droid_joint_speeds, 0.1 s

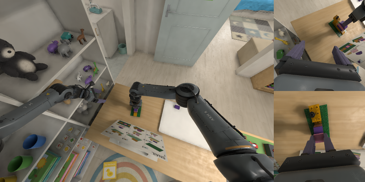R joints 71 14 -103 69 -67 -11 -11, 503 -83 103, 0 0 -100, -42 -91 0, 31. L joints 89 37 -117 75 -33 25 -115, 613 173 235, 13 -54 -83, -96 -29 4, 94. Torso joints 635. Base. Camera 224 -17 891, 48 -13 -87, -26 -97 0

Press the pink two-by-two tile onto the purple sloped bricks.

[-0.01, 0.00, -0.01, -0.02, 0.01, 0.00, -0.01, 1.00, 0.00, 0.00, 0.00, 0.00, 0.00, 0.00, 0.00, 0.00, 0.000, 0.000, 0.000, 0.00]
